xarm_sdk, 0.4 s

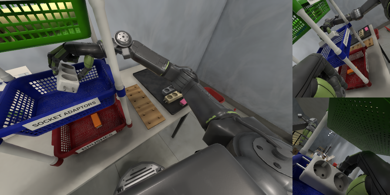R 445 111 344, -20 73 -65, -8 65 75, 42, tips 15 16 124, 24 74 125, 6 74 125, -10 43 56, -22 42 50. L 197 424 341, 15 -27 -95, -48 82 -30, 0, tips 21 -44 80, 17 -48 124, 6 -44 74, -10 -40 66, -22 -39 59. Base. Head -22 48. Camera 94 -27 531, 62 -25 -74, -38 -93 0
right.set_servo_cartesian([445.1, 111.2, 343.8, 130.9, -4.4, -168.4])
right.set_gripper_position(373)
right.move_thumb(14.6, 16.4, 124.2)
right.move_index(23.9, 73.5, 125.2)
right.move_middle(6.0, 73.6, 125.4)
right.move_ring(-10.1, 43.3, 55.7)
right.move_little(-22.0, 41.7, 50.5)
left.set_servo_cartesian([197.2, 424.3, 341.3, -162.3, -0.4, -150.0])
left.set_gripper_position(0)
left.move_thumb(21.0, -43.9, 80.3)
left.move_index(17.2, -47.5, 124.4)
left.move_middle(6.0, -43.6, 74.5)
left.move_ring(-10.4, -40.2, 66.4)
left.move_little(-22.2, -38.6, 59.4)
base.move(0.0, 0.0, 0.0)
head.move(-22.0, 48.0)

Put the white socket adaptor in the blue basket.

right.set_servo_cartesian([431.2, 187.4, 289.3, 145.2, -2.6, -170.1])
right.set_gripper_position(244)
right.move_thumb(16.0, 38.3, 119.4)
right.move_index(22.8, 63.3, 123.3)
right.move_middle(6.3, 63.3, 122.0)
right.move_ring(-10.2, 43.5, 55.6)
right.move_little(-21.5, 41.3, 51.3)
left.set_servo_cartesian([196.9, 424.2, 341.4, -162.3, -0.4, -150.0])
left.move_thumb(21.5, -44.8, 80.6)
left.move_index(17.1, -47.7, 124.6)
left.move_middle(6.0, -43.6, 74.4)
left.move_ring(-10.4, -40.2, 66.3)
left.move_little(-22.1, -38.4, 59.8)
base.move(0.0, -0.1, 0.0)
